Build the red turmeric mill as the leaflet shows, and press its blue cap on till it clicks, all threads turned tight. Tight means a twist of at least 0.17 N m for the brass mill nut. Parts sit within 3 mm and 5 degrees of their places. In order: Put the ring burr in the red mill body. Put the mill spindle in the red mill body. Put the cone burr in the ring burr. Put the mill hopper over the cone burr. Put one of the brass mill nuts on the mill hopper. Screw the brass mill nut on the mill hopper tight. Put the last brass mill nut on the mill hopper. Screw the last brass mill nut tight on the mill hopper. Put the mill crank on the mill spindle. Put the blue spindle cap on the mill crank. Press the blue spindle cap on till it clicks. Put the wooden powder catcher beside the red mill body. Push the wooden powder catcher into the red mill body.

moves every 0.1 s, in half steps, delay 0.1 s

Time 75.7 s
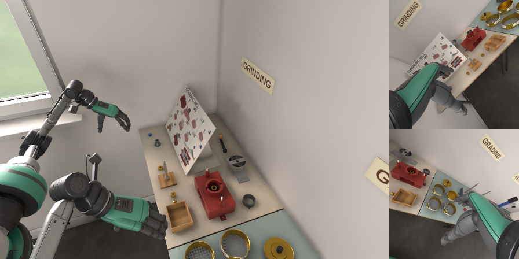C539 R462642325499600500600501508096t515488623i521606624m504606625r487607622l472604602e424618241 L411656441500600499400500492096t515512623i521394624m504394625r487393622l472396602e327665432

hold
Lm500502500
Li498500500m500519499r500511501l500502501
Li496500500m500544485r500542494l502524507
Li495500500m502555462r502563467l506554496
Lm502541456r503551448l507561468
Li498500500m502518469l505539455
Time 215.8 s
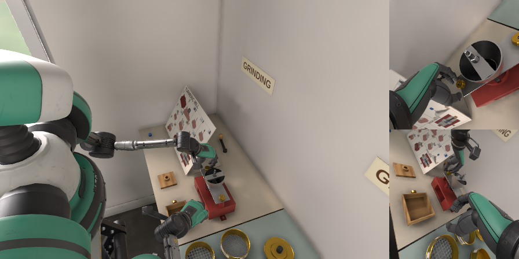C539 R495691356509599515551483584035t515522624i523572625m507572625r490541566l479539560e492630245 L506696423493598518406499467031t513474624i524425626m506432625r490459566l479461559e402656417

L507500456474502492500t502501500i500510499
L509500454475502494500i501513498
L536502474481502497500t501501500i500513498
L561502503m501511498
L545498527509500503500i500499500m500508498
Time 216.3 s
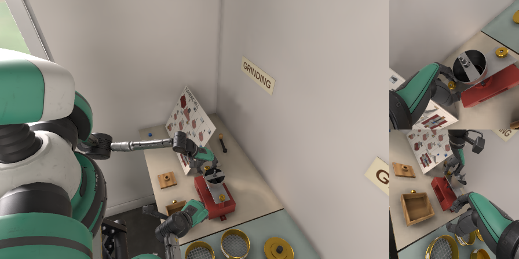C539 R496691356509599514551483584035t515522624i523572625m507572625r490541566l479539560e492630245 L510697415498600502405498468030t514475624i524434625m506426626r490459566l479461559e404657415

L509500533519500505500i500496501m500502500
L490500540526500508500m500499500
L490500542526500508500t494497500
L482498525515500504500
L472500500500498498500t493492499i500501500m500501500
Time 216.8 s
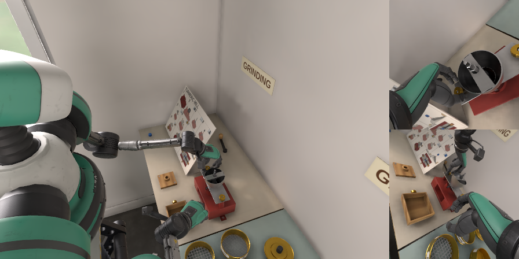C539 R495691356509598515551482584035t515522624i523572625m507572625r490541566l479539560e491630245 L514697424492598517406498467037t518484625i524432625m506432625r490459566l479461559e409655417

L479500481480486491500t498493499i500499500m500499500
L495498479470470486500t500499500
L503498483476450488500t501500500
L503500491489436496500
L502500498498428500500
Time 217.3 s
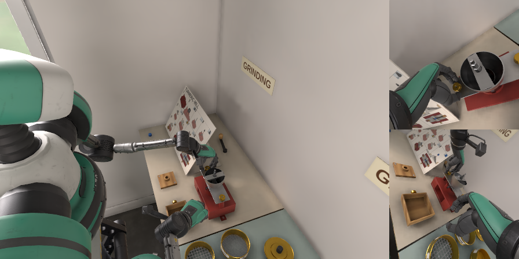C539 R495691356509598515551483584035t515522624i523572625m507572625r490541566l479539560e492630245 L511697420499600500417499445030t515475624i524431625m506431625r490459566l479461559e407660409

L502500500502430500500
L502500500502454500500
hold
hold
hold
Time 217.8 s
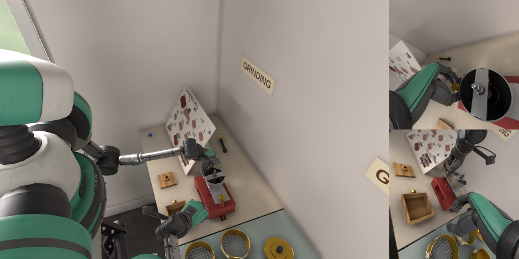C539 R495691356509598515551483584035t515522624i523572625m507572625r490541566l479539560e492630245 L511697419499600500444499417030t515476624i524431625m506431625r490459566l479461559e413662401

Lt500495500i500505500m500505500
hold
Lt500495500i500506500m500505500
Lt500496500i500506500m500502500
Lt500496500i500506500m500499500
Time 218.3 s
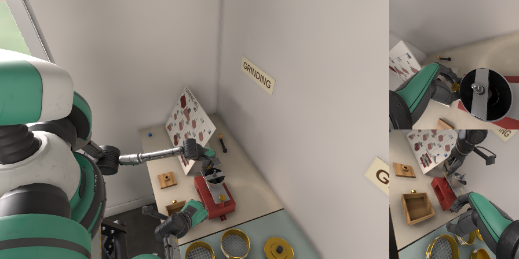C539 R495691356509598515551483584035t515522624i523572625m507572625r490541566l479539560e492630245 L511697420498600500444499417021t515471624i524436626m506435625r490459566l479461559e413662401

Lt500499500i499501500m500501500
Lt501486495i498506497m500508497r500500499l500500499
Lt502476491i497512495m499513495r500500497l500500497
Lt502479492i498511496m499511496
Lt502477491i498512496m499512495r500500497
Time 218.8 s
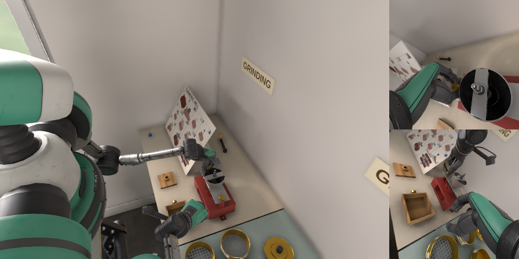C539 R495691356509598515551483584035t515522624i523572625m507572625r490541566l479539560e492630245 L512697419498600500444499417016t515468624i523439625m506436625r490459564l479461557e413662401

Lr500500497l501499498
Lt502477491l501499498
Lt502475490i498513495m500513494r500500497l500499498
L500498502500504500500t503470487i498515494m500516493l500500498
L500496502500532500500t503468485i497516493m500517492r499499497l500500498e479494534
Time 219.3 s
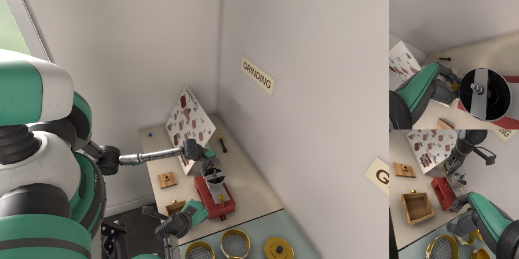C539 R495691356509598515551483584035t515522624i523572625m507572625r490541566l479539560e492630245 L512697419498600500443499418015t515468624i524440625m505436625r491459560l479460554e413662401

L498494502500560500500t503466485i497516494m500518492l500499498
L499494504500550500500
L499494504500522498500
Lr500499499l500499499
hold
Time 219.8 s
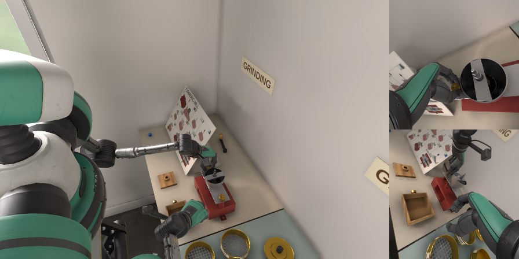C539 R495691356509598515551483584035t515522624i523572625m507572625r490541566l479539560e492630245 L511697419499600500422499438014t517468624i524441625m507436625r490458557l478458552e408660409

hold
L499496504500534500500
L498496502500560502500
L499496504502550500500
L499496504t500467484r500499499
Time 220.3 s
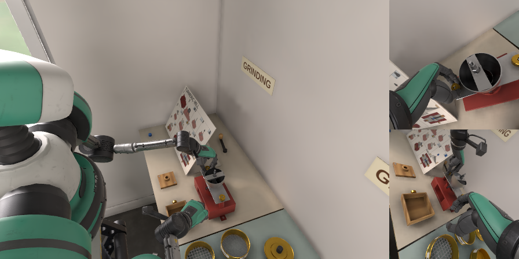C539 R495691356509598515551483584035t515522624i523572625m507572625r490541566l479539560e492630245 L511697419498600501408498461014t517468624i524441625m507437625r490458556l478458551e405657415

hold
L501496504500502500500
hold
hold
hold
